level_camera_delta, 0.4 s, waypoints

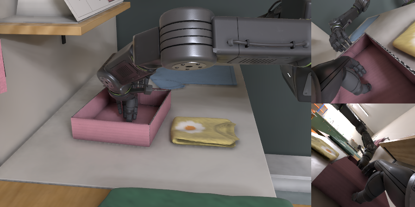R -45 361 1057, -13 84 -53, -20 -55 -81, 57, tips 13 5 105, 18 74 105, 3 74 105, -10 74 102, -23 75 91. L -71 413 928, 1 100 6, -13 6 -99, 28, tips 13 -19 104, 17 -60 105, 4 -60 105, -10 -60 103, -23 -62 91. Base. Camera 429, 0 37 93, 100 1 0

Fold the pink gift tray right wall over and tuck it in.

R498510502507500498476t500508500i500492501m500493500r500491500l499491500 L500508500501500500501t500501500i500500500m500500500r500500500l500500500
